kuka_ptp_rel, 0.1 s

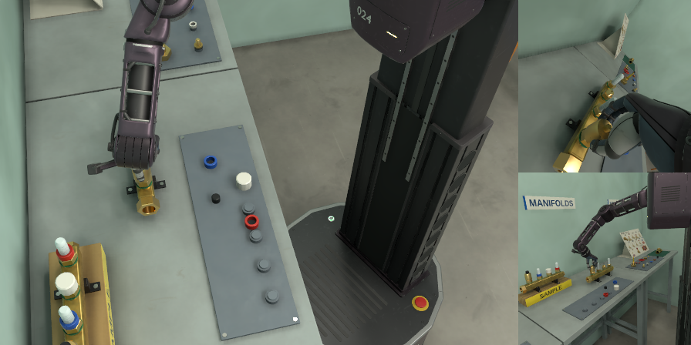R joints 79 21 -131 63 91 -82 166, 484 -235 113, -1 1 -100, -49 -87 0, 28, tips 13 18 104, 20 59 105, 5 59 105, -9 36 47, -18 35 43. Torso joints 851. Base. Camera 786 499 1123, -38 -46 -80, -77 63 0

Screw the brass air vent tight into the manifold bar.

PTP_REL {A1 0.23, A2 0.11, A3 -0.28, A4 0.95, A5 -0.87, A6 0.34, A7 -0.39}
GRIP(30.4)
SET_thumb({thumb_x 1.0, thumb_y -2.1, thumb_z 0.0})
SET_index({index_x 0.2, index_y 3.1, index_z 0.0})
SET_middle({middle_x 0.0, middle_y 3.2, middle_z 0.2})
